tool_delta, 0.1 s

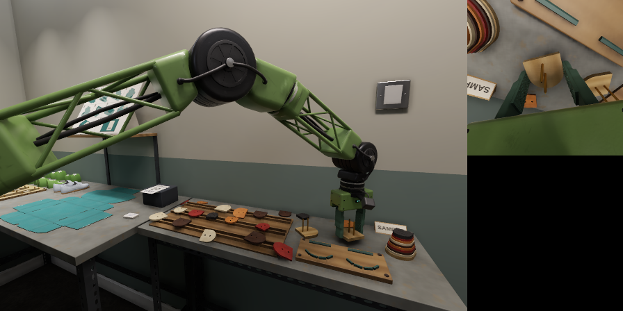R 348 335 603, 0 100 0, -97 0 -25, 61. Base. Camera 357, 0 14 99, 100 2 0

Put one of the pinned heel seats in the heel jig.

R512506491500500462490 B500500500
